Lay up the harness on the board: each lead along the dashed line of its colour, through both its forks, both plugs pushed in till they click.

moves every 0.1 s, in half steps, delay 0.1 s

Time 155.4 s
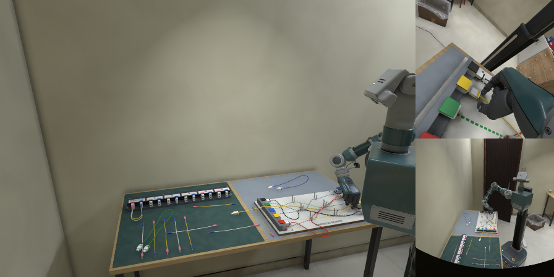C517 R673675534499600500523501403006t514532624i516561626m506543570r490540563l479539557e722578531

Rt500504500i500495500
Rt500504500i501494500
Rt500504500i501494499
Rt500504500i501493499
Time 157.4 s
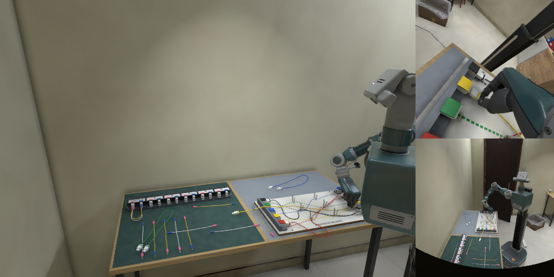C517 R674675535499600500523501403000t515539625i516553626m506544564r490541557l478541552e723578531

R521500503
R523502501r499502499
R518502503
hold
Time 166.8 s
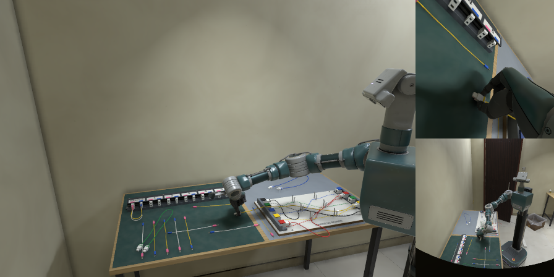C517 R534680531527596499503500600003t515533624i516557625m507545563r490542557l478542551e601615523

R501488499499500501500
R503472500497498505500e507480520
R503446503492496512500e522472540
R502424509489494521500
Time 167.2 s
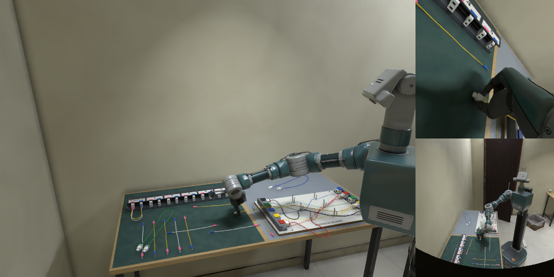C517 R534678531527596499503501600003t515533624i516557625m507545563r489542556l478542551e602614524

R500404518487494530500
R498392528487494536500
R501386531486492542500e568462565
R505384527486492542500e576464561
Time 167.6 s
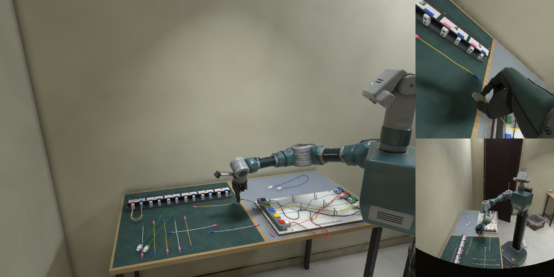C517 R533663534510599492498508600003t515533624i516557625m507545563r489542556l478542551e612607537

R513382521488492540500e573468553
R518382511487494536500e567472542
R521386497487492533500
R524398482488492529500
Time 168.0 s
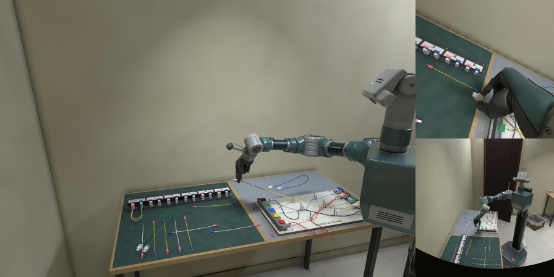C517 R535636540480596482488516598003t515533624i516557625m507545563r489542556l478542551e626600547

R521422455489490523500
R516446430489488518500
R510472403489484512500
R508490386490482509500e486508494
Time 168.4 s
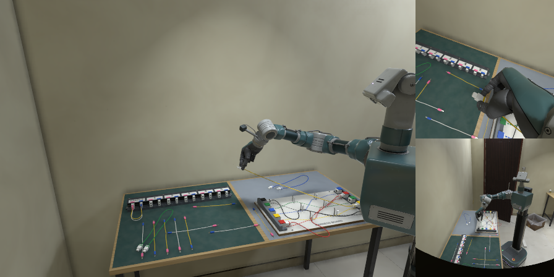C517 R538619532465590473479521595003t515533624i516557625m507545563r489542556l478542551e633598551

R513500376488480505500
R520500378489478502500
R526500378487476501500
R530500380486476499500
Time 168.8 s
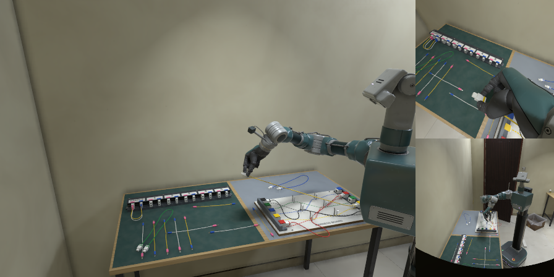C517 R540618511465586463467526591003t515533624i516557625m507545563r489542556l478542551e630600549

R534502382485476495500
R537502385488476492500e466510480
R535510392489478491500e464508478
R530522401492480491500
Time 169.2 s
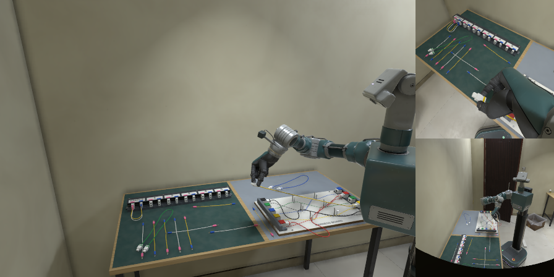C517 R547618484475582449452535580003t515533624i516557625m507545563r489542556l478542551e623603545

R510552424498486491500
R489578446506492492500
R475598466510498494500
R472604474513500497500
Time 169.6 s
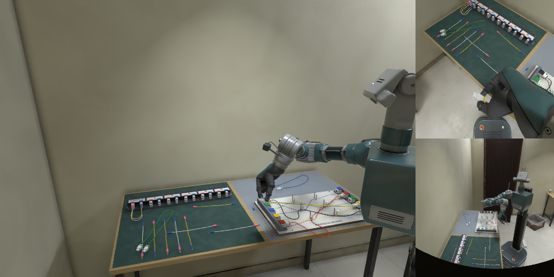C517 R550627469485582445446540574003t515533624i516557625m507545563r489542556l478542551e616608539

R476602482513502497500e486534475
R481594485514504495500
R488578489512504495500
R496556493509502495500
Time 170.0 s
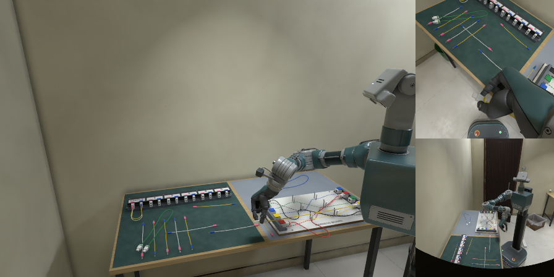C517 R545648465488587453448535578003t514533624i516557625m507545563r489542556l478542551e612615534

R511504504502500496500
R526454514496500498500
R540414524489500502500t504519493i503484494r500501500e529466539
R547400525484500500500e536462543
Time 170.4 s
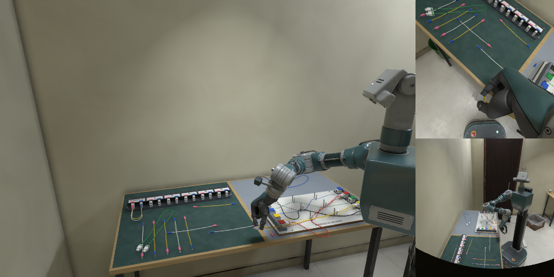C517 R547651466490588455449535579003t515533624i516557625m507545563r489542556l478542551e613616534

R547390525484498500500e534456542
R545388527484498500500e535458536
R539394532486500502500e537458536
R530408540486504502500t503517494i503482493
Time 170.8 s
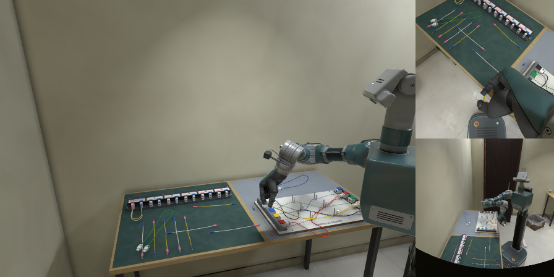C517 R556630471489583446449542575002t516534624i517558626m507545563r490543556l478542551e620608542

R508438563493512504500
R483466587499518508500
R468486603505524512500
R467496607508528512500
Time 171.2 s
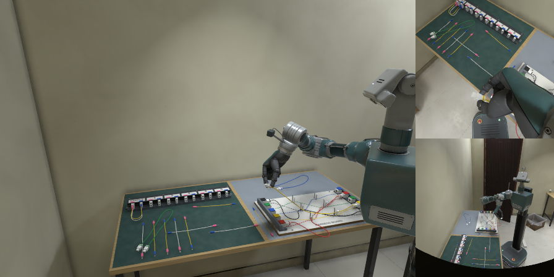C517 R559617481484579442452545575002t516534624i519558626m507545563r490543556l478542551e629603548

R467506601512528511500
R467520586515526508500
R458548546515518502500
R447574507514512498500
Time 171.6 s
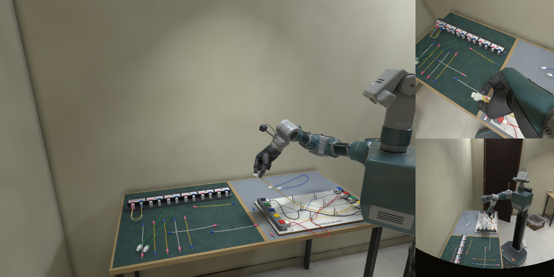C517 R551617505466581453465536586002t516534624i520558626m507545563r490543556l478542551e637603551

R442594477514506495500t504517494e448528471
R445598468515504492500
R456594462513502491500
R466588461510500491500
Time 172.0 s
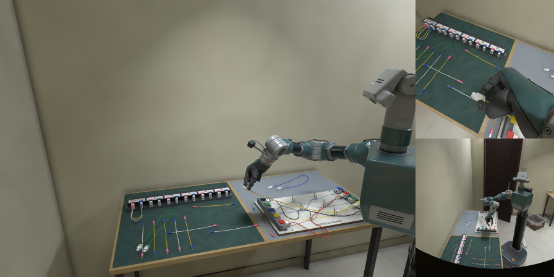C517 R540634505467587463471528591002t516534624i520558626m507545563r490543556l478542551e629608546

R473580460509498489500
R478574463508498488500
R484566466506500489500t505517494i500481492e468520470
R489560472505500490500e476516476
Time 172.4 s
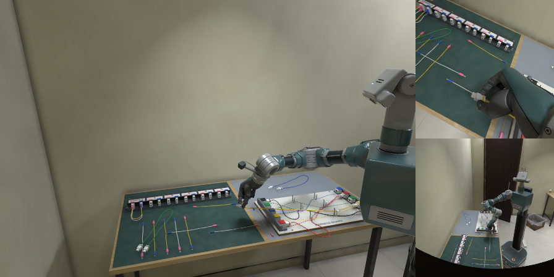C517 R534651498474591468472525593002t516534624i519558626m507545563r490543556l478542551e619615539

R493556480506500492500e481516479
R497554484507498493500
R504540486506498495500
R508522488503498497500
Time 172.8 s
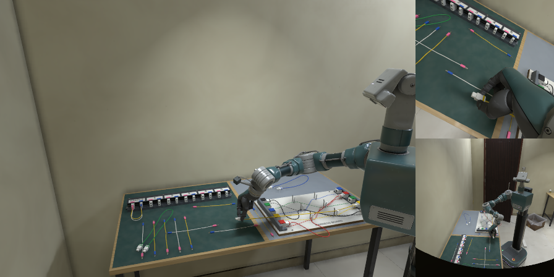C517 R533664494480594472473523594003t516534624i519558626m507545563r490543556l478542551e615619534

R508506491
hold
hold
hold
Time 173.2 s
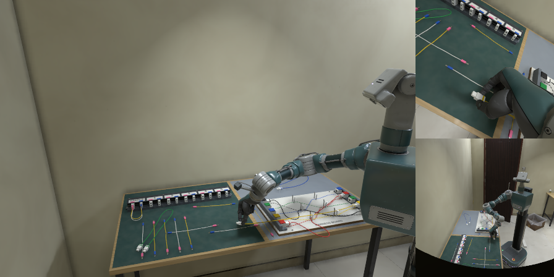C517 R534667493482594473473522594003t518534624i519558626m507545563r490543556l478542551e615620534

R511486501498498504500
R527470503495498510500
R548444509491500514500
R566424514488500516500e569480551
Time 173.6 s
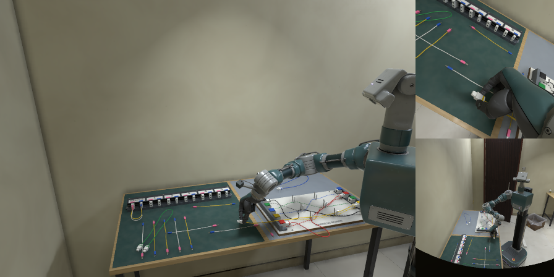C517 R536664493479593471471522593003t518534624i519558626m507545563r490543556l478542551e618620536

R578412522488498516500e583470557
R582412526488498513500e590466556
R582416535488496511500e599466551
R581420543485496508500e606458545
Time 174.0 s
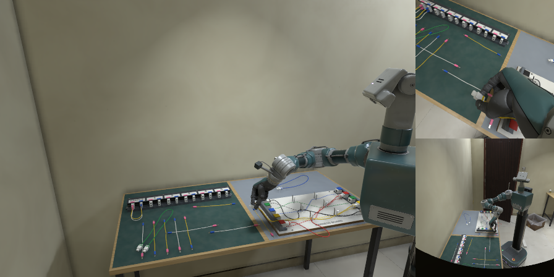C517 R550648497469588464468526591003t519534624i519558626m507545563r490543556l478542551e634615546

R580426552486496505500
R583430557487498503500
R584438562489500499500
R584448565490504495500
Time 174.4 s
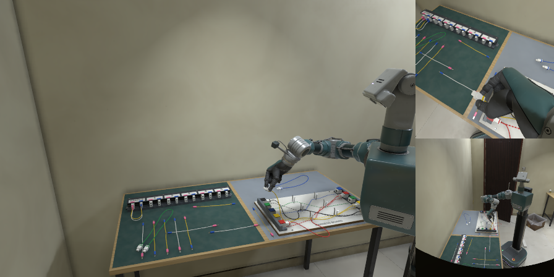C517 R567632507466583455465533588003t519534624i519558626m507545563r490543556l478542551e657606554

R578470567495506494500
R568496568502508496500
R554532567507510499500
R539562562513512499500
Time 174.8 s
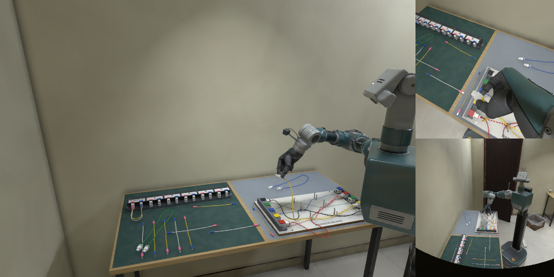C517 R583626521466582454469537588003t519534624i519558626m507545563r490543556l478542551e681597554

R523588550519512497500
R511600533523510493500
R505598503522502486500e477530501
R504590475524494479500
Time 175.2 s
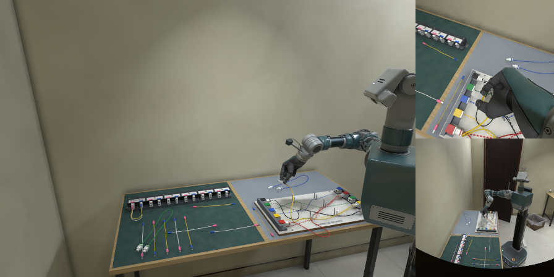C517 R588639532464586464476529593003t519534624i519558626m507545563r490543556l478542551e690598551

R505574448528488475500
R506566431531486472500t501517494
R504562427536492471500
R500564431539504471500
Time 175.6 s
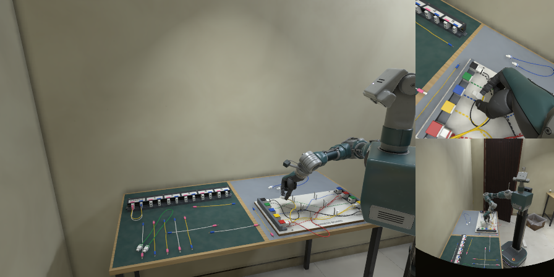C517 R590658525482596481474514595003t519534624i519558626m507545563r490543556l478542551e677609552

R493560447534510478500e387576469
R492554464525510486500e415546474
R495540483515506492500e456520486
R499524493
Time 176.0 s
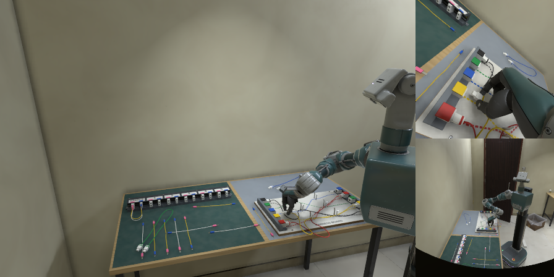C517 R589671515497600503479497598003t518534624i519558626m507545563r490543556l478542551e655624547

R500510497
hold
hold
hold
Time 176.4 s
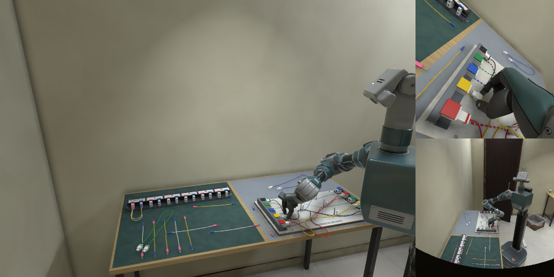C517 R589674515498600505480495598003t518534624i519558626m507545563r490543556l478542551e653625546

hold
R496498498503494495500
R492498499505488490500
R490498498505490490500
R492500497
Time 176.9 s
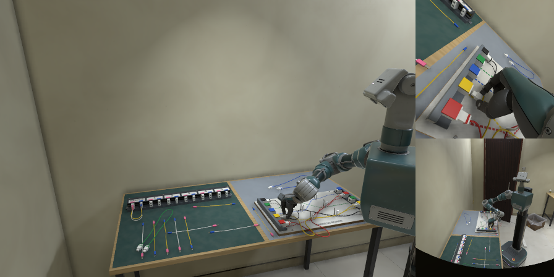C517 R588674515502600507475494597003t518534624i519558626m507545563r490543556l478542551e651625546

R493500495
R490500495
R490498495500504500500e486492502
R490498495500506500500e478482506
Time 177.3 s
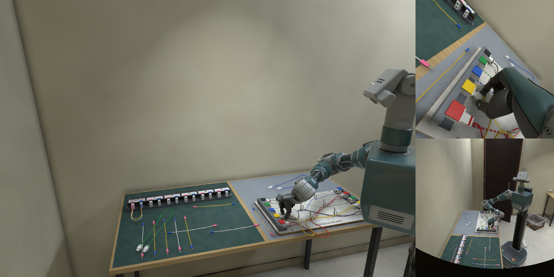C517 R586674515503600508474493596003t518534624i519558626m507545563r490543556l478542551e649625546

R492498497500506500500e478478506
R493500495500506500500e483484505
Re490490504
R496498496
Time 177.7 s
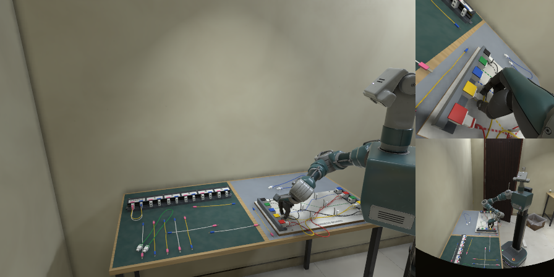C517 R586674515504600508478494597002t516534624i518558626m507545563r490543556l478542551e645622547

hold
hold
Rt505516495
R496500496501502504500e497492503
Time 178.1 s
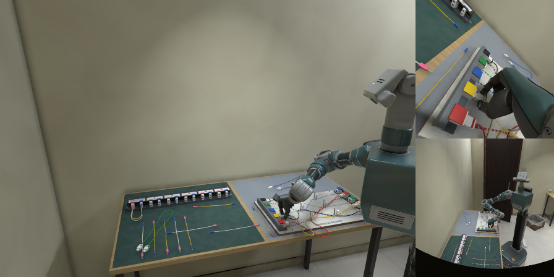C517 R586674515504600508479494598002t516534624i518558626m507545563r490543556l478542551e644621547

R496500493502506506500e483478505
R495498494502508506500e477476504
R492498494e483484502
R490498495
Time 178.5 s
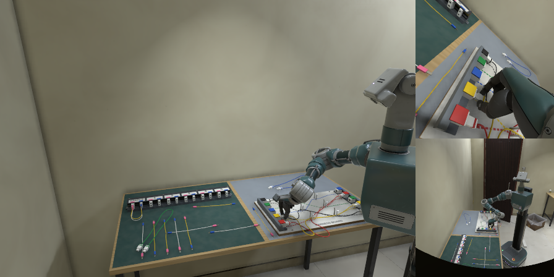C517 R585674514502600509483492598003t516534624i518558626m507545563r490543556l478542551e642618547

R490498495t506517494
hold
hold
hold
R493498495499504501500t508524491i503474488
